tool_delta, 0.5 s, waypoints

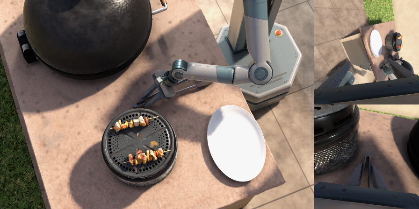R -157 2049 776, -62 74 -27, -40 0 92, 33. L 717 1768 671, -70 71 -11, -70 -71 -11, 128. Camera 2080, -5 94 35, 100 5 0

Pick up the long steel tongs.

R612503451499512501498 L500500500
